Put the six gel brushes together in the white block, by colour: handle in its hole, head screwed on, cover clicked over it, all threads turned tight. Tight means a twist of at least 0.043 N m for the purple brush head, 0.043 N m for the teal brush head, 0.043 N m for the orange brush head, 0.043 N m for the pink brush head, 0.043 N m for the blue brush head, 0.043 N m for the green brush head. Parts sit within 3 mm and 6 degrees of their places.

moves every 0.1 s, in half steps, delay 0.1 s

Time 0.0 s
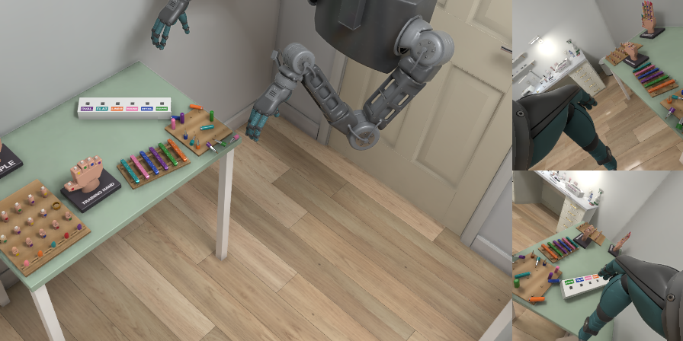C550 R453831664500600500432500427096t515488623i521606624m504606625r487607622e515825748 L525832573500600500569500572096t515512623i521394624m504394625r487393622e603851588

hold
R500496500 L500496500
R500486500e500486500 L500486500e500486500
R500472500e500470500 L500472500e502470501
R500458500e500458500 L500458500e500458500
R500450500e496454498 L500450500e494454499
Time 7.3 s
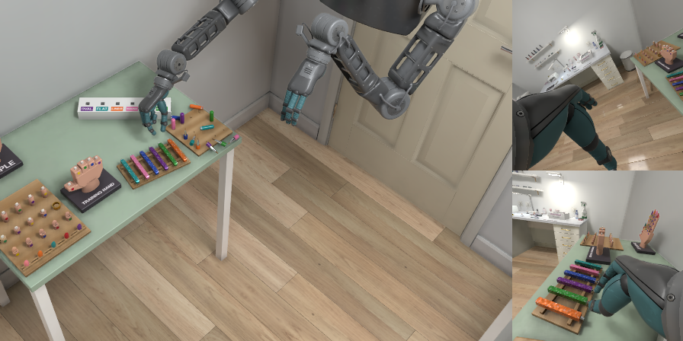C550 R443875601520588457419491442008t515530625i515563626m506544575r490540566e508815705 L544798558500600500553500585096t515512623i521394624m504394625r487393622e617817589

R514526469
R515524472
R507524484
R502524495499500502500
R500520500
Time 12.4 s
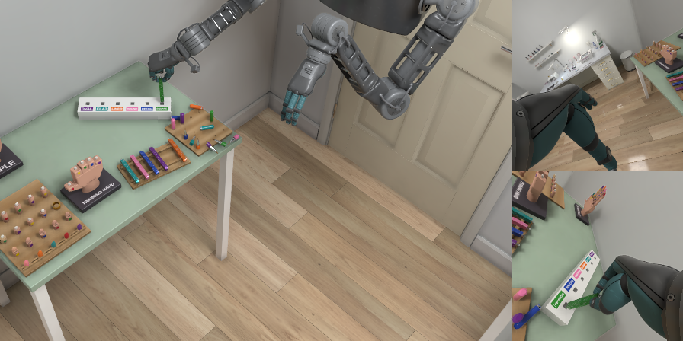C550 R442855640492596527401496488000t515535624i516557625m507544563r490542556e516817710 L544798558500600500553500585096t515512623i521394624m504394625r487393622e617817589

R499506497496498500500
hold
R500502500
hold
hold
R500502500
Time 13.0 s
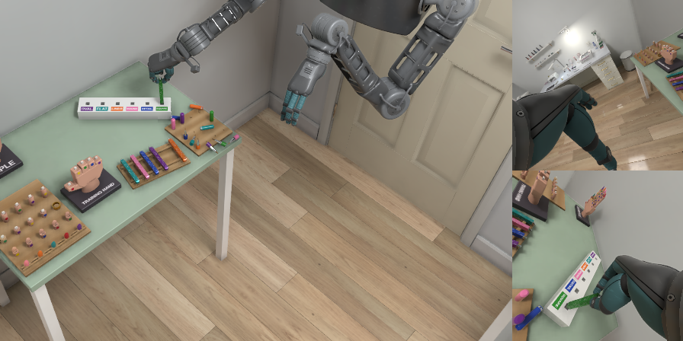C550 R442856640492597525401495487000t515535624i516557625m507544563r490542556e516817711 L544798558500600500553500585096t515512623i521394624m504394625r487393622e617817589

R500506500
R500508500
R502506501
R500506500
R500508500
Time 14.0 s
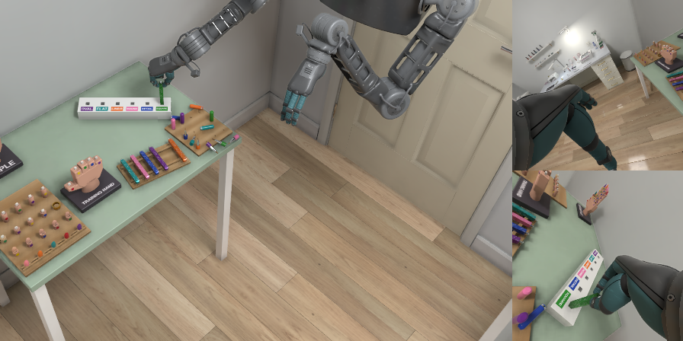C550 R442861640492596525401495487000t515535624i516557625m507544563r490542556e517817710 L544798558500600500553500585096t515512623i521394624m504394625r487393622e617817589

R500518500
R500512500
R500508500
hold
hold
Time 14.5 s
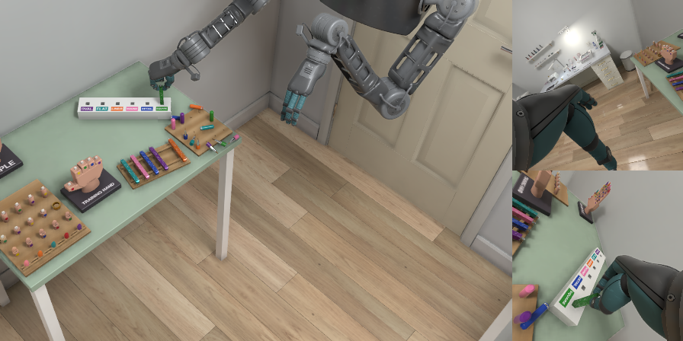C550 R442864640492597525401495487000t515535624i516557625m507544563r490542556e518818710 L544798558500600500553500585096t515512623i521394624m504394625r487393622e617817589

hold
R500500500500502500500t501507498i501494498
Rt500501500i500499500
Rt500498500i500502500
R500496500500498500500t500496500i500504500
R500482500t500494500i499506500m500500502r500499502
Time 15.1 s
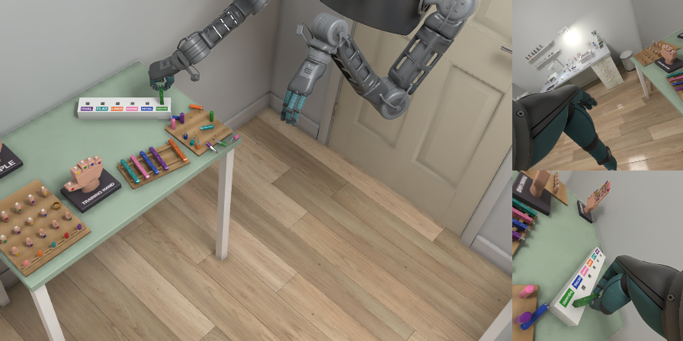C550 R442864640492597525401495488003t515533624i516559626m507544563r490542556e518818710 L544798558500600500553500585096t515512623i521394624m504394625r487393622e617817589

R500466500i499506500m500499505r500499505
R501462492492496499500t500497500m500499504r500499505
R502466481482490496500m500500507r500499506
R504480471475486493500r500499505
R505490465470484493500m500500505r500499504
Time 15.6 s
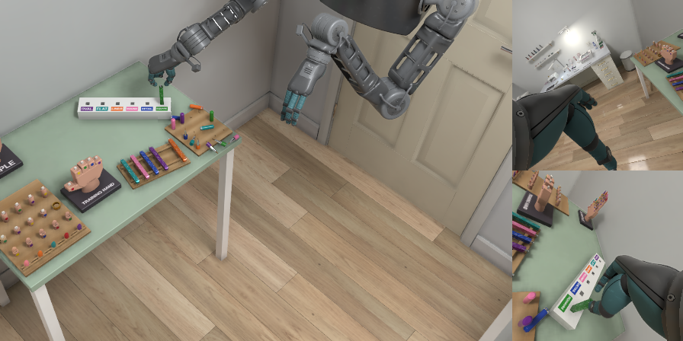C550 R443857637493598517402496483011t515528624i515565626m507543570r490541563e518817711 L544798558500600500553500585096t515512623i521394624m504394625r487393622e617817589

R506498461468482493500e507496514
R506502461469482491500m499500502r500500501
R505504463470482489500
R503506462470482489500
R504510460470484489500
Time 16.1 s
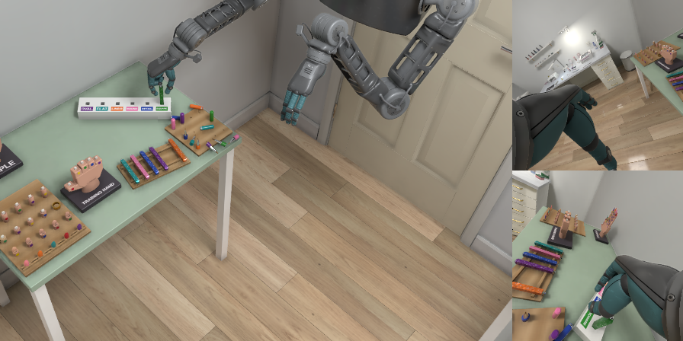C550 R444857626501599489405497468011t515528624i515565626m506543574r490540566e520817714 L544798558500600500553500585096t515512623i521394624m504394625r487393622e617817589

R503512462470484489500
R504518460471482487500
R503524462472482485500
R504530460470482483500
R503538462472482483500
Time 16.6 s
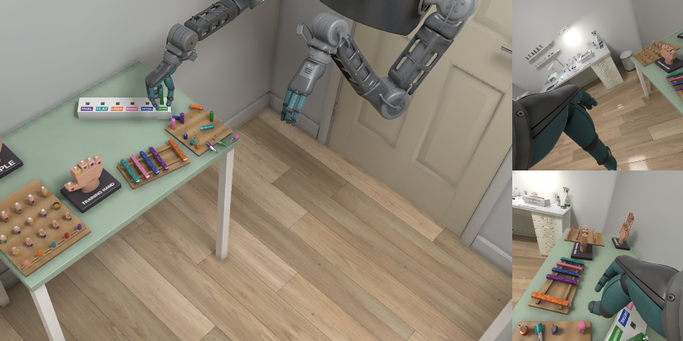C550 R446861615516593466411498454011t515528624i515565626m506543574r490540566e518816714 L544798558500600500553500585096t515512623i521394624m504394625r487393622e617817589

R503552464474482484500
R502562466476484485500
R502558477482490490500
R501544487490496493500
R504524495
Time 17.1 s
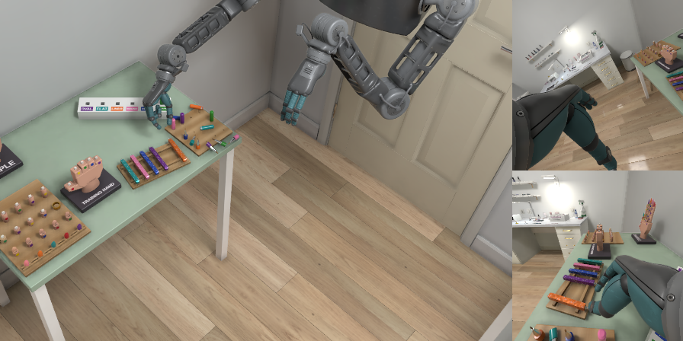C550 R447874606532582452418498443011t515528624i515565626m506543574r490540566e511815709 L544798558500600500553500585096t515512623i521394624m504394625r487393622e617817589

R501508498
hold
hold
R511508490
R521518477500502500500
R526522470500504500500
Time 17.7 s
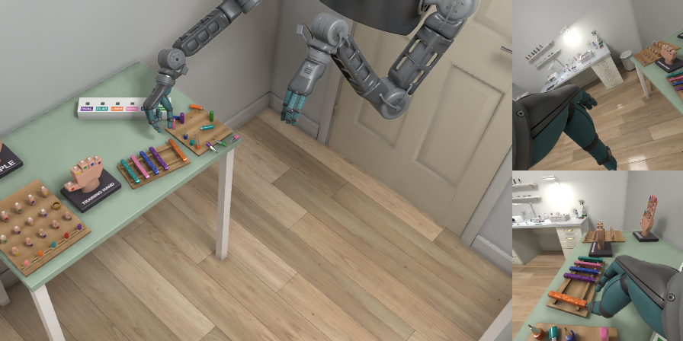C550 R448876606533581451418499443011t515528624i515565626m506543574r490540566e512816707 L544798558500600500553500585096t515512623i521394624m504394625r487393622e617817589

R523520473502504501500
R514522484502504501500
R505524493
R502520501
R500512500
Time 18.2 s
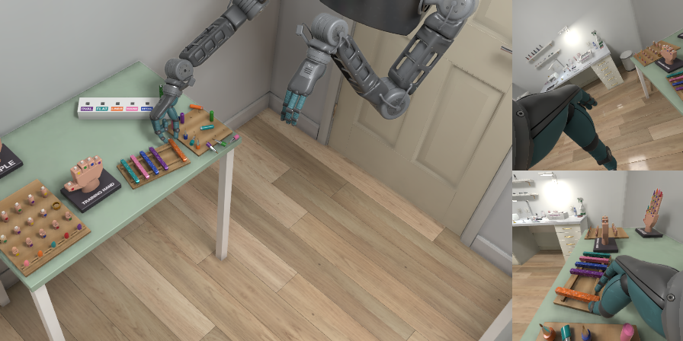C550 R452882600531581451416499446011t515528624i515565626m506543574r490540566e515819703 L544798558500600500553500585096t515512623i521394624m504394625r487393622e617817589

R500506500
hold
hold
Rt500505500i501494500
hold
hold
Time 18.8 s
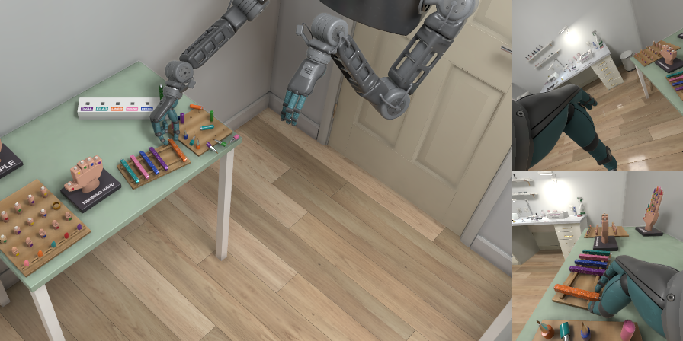C550 R452884600531581451416499446010t515529624i515565626m506543574r490540566e515820703 L544798558500600500553500585096t515512623i521394624m504394625r487393622e617817589

Rt500504500i500494500
Rt500504500i500495500
Ri500494500
Rt500503499i501496498
Rt500508497i501491496m500500498r500500498
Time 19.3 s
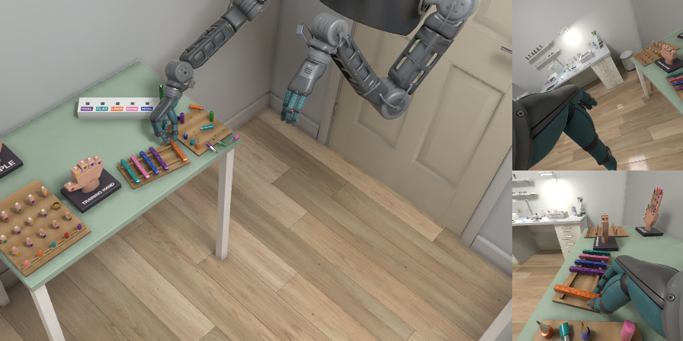C550 R452884600531581450416499446002t515534625i516558626m506543574r490540566e515820703 L544798558500600500553500585096t515512623i521394624m504394625r487393622e617817589

Rt501513495i502487494m501500497r500500497
hold
R500498500t501513496i502488496m500500497r500500497
R500486500m500500497r500500497
R500472500m500500497
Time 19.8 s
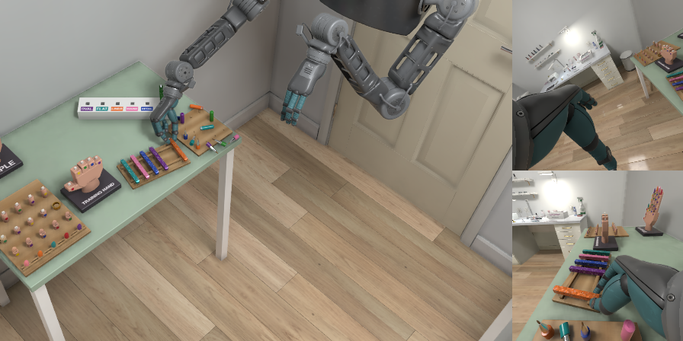C550 R452884600531581451416499446000t515534624i516556625m507544571r490540563e515820703 L544798558500600500553500585096t515512623i521394624m504394625r487393622e617817589

R498454499m500500497r500500497
R498444499
R500448500m500500497r500501497
R500460500
R500478500
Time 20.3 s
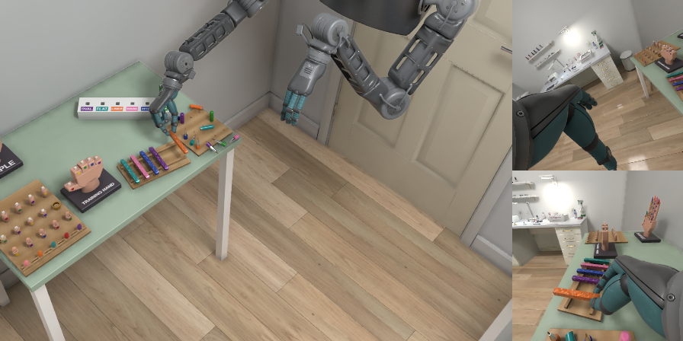C550 R452873600531581451416499446000t515535624i516557625m506544567r490540558e515818706 L544798558500600500553500585096t515512623i521394624m504394625r487393622e617817589

Rt502513496m500500497r500501499
hold
hold
R491478505507494505500t502512496m500501499r500501499
R482456512514488513500
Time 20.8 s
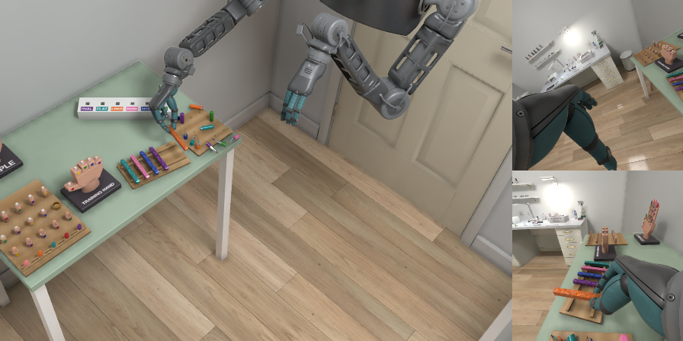C550 R453870600531581451416499446000t515535624i516557626m507544563r490542557e515818707 L544798558500600500553500585096t515512623i521394624m504394625r487393622e617817589

R470446519521484518500
R468456523525482522500
R467464525527480523500
R467472525524478524500
R466476527524478526500
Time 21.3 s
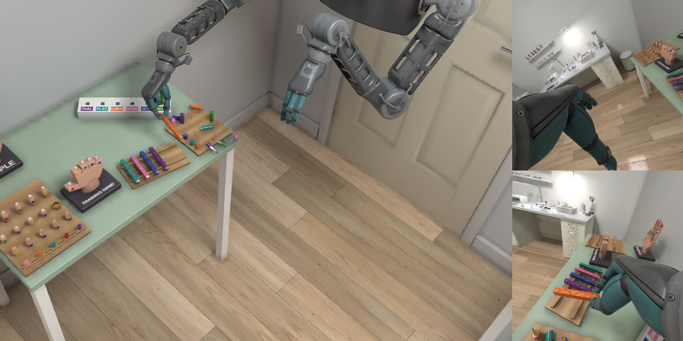C550 R446860606522593470425497434001t515535624i516557626m507545563r490543556e505811711 L544798558500600500553500585096t515512623i521394624m504394625r487393622e617817589

R469482526524480526500
R469486526521480527500
R467488525520480529500
R468490528520480529500
R468490528518480528500
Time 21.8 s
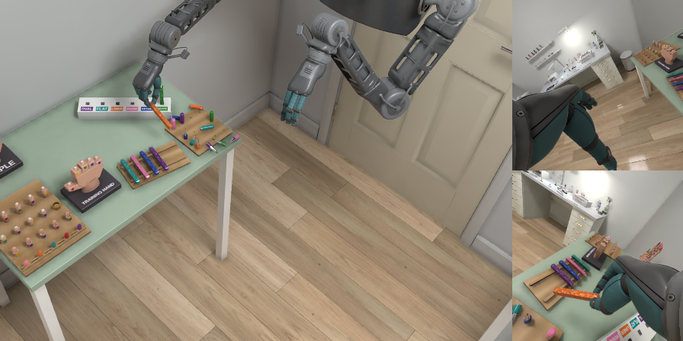C550 R436856613502600492439495421001t515535624i516557626m507545563r490543556e497802714 L544798558500600500553500585096t515512623i521394624m504394625r487393622e617817589

R470492528518478530500
R470494528515478531500
R470496528515478531500
R470498528514480532500
R470498528512480532500
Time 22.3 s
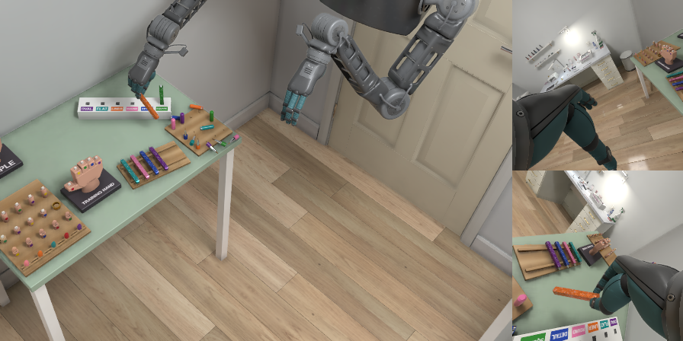C550 R427854621476597505457494410001t515535624i516557626m507545563r490543556e493795718 L544798558500600500553500585096t515512623i521394624m504394625r487393622e617817589

R469500530510478531500
R469500530510478533500
R469502530509480534500
R471504531507480534500
R471504531505478533500
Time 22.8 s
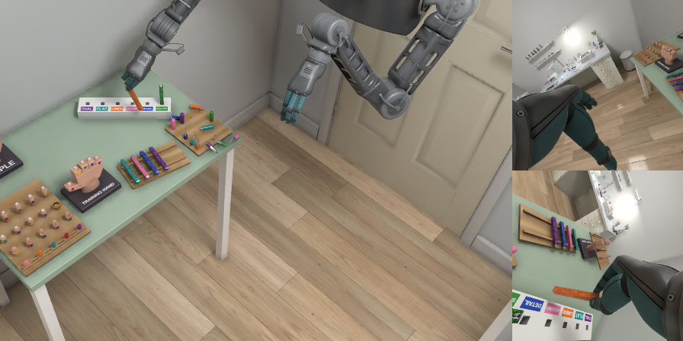C550 R418853628447585506477493403001t515535624i516557626m507545563r490543556e494791724 L544798558500600500553500585096t515512623i521394624m504394625r487393622e617817589

R469506530505478533500
R469506530505478533500
R472508529503478534500
R475512528502480531500
R485516520500488520500
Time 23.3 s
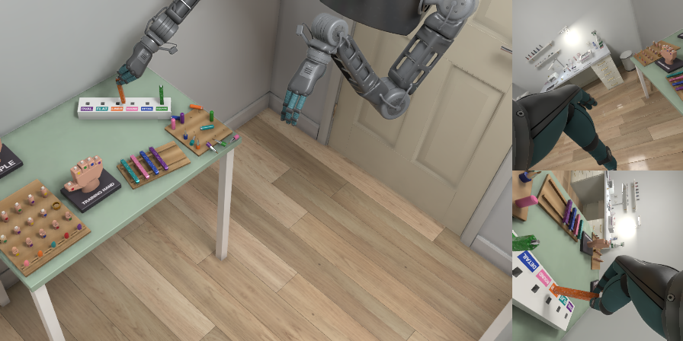C550 R409854636424565497498493400001t515535624i516557626m507545563r490543556e497790728 L544798558500600500553500585096t515512623i521394624m504394625r487393622e617817589

R493514506500494509500
R498508499
hold
hold
hold
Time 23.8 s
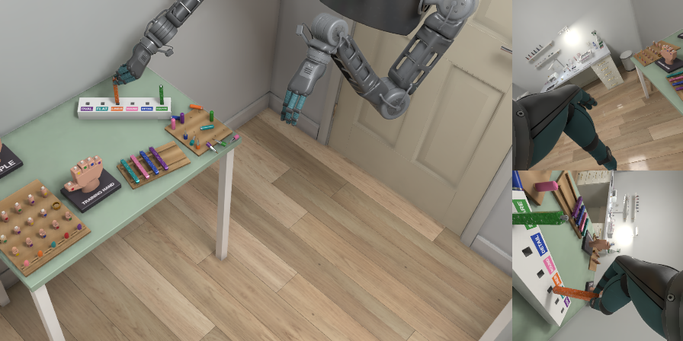C550 R407856638419558492505493400001t515535624i516557626m507545563r490543556e499793728 L544798558500600500553500585096t515512623i521394624m504394625r487393622e617817589

R498502499501502498500
R497504501503502499500
R497506501
R499510502
R502510501
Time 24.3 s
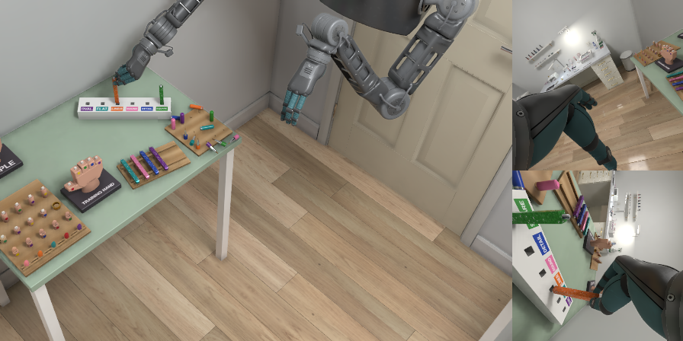C550 R407857638419558493504495400001t515535624i516557626m507545563r490543556e498793727 L544798558500600500553500585096t515512623i521394624m504394625r487393622e617817589

R500508500
R500506500
R500506500
R500510500
R500514500
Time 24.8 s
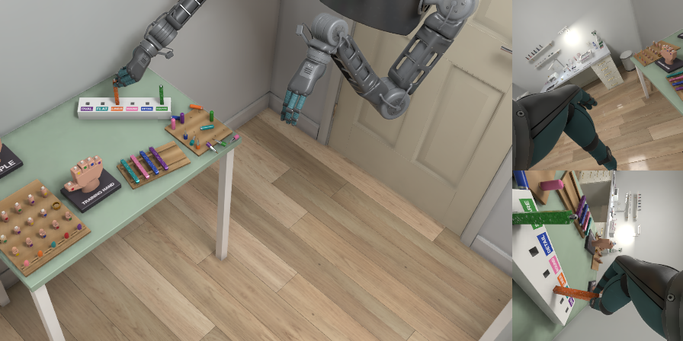C550 R407859638419558493504494400001t515535624i516557626m507545563r490543556e499794726 L544798558500600500553500585096t515512623i521394624m504394625r487393622e617817589

R500516500
R500518500
R500520500
R501518498
R500512500
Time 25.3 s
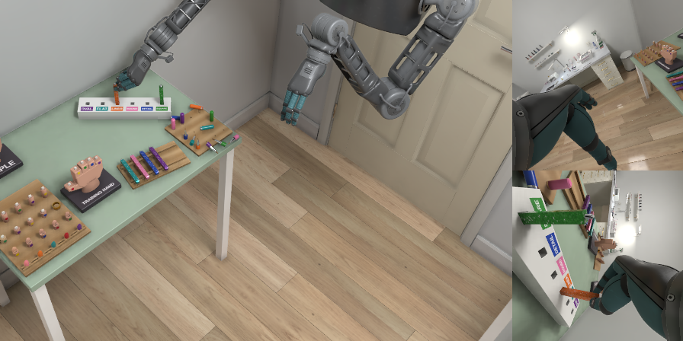C550 R407864638419558493504494400001t515535624i516557626m507545563r490543556e500797725 L544798558500600500553500585096t515512623i521394624m504394625r487393622e617817589

R500508500
hold
hold
hold
R502502501500502500500t501506498i501494498
Rt501500500i500499500
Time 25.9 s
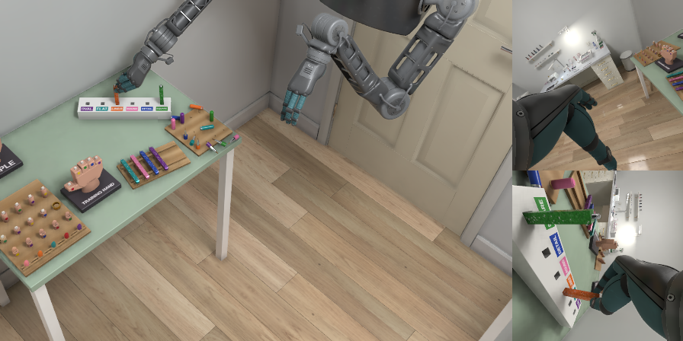C550 R407865638419558493504494400001t515535624i516557626m507545563r490543556e500798724 L544798558500600500553500585096t515512623i521394624m504394625r487393622e617817589

R500500500t500498500i500502500
R499496502t500496500i499504500
R499478502500498500500t500494500i499508499m500500502r500499502
R499460497501500498500t500494500m500500504r500499505
R497450481500508491500t500498500i499504500m500499504r500499505
